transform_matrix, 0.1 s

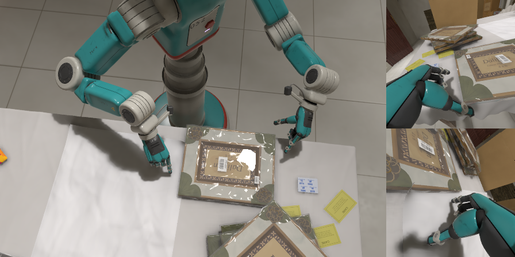R 283 -278 16, 1 0 -100, 98 -18 1, 47, tips 10 -8 81, 10 69 82, 4 29 49, -7 26 44, -14 26 40. L 426 -19 38, -26 -59 -77, -91 42 -1, 47, tips 10 8 81, 10 -69 82, 4 -29 50, -7 -26 44, -14 -25 40. Camera 548 -388 849, -31 24 -92, 62 79 0
right matrix: 0.175 0.984 0.011 0.283 0.985 -0.175 -0.001 -0.278 0.001 0.011 -1.000 0.016; gripper: 0.047; thumb: 0.010 -0.008 0.081; index: 0.010 0.069 0.082; middle: 0.004 0.029 0.049; ring: -0.007 0.026 0.044; little: -0.014 0.026 0.040
left matrix: -0.334 -0.905 -0.263 0.426 -0.690 0.425 -0.586 -0.019 0.642 -0.014 -0.767 0.038; gripper: 0.047; thumb: 0.010 0.008 0.081; index: 0.010 -0.069 0.082; middle: 0.004 -0.029 0.050; ring: -0.007 -0.026 0.044; little: -0.014 -0.025 0.040

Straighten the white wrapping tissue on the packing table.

right matrix: 0.176 0.984 0.012 0.283 0.984 -0.176 -0.001 -0.278 0.001 0.012 -1.000 0.009; middle: 0.005 0.029 0.049; ring: -0.006 0.026 0.044
left middle: 0.004 -0.028 0.050
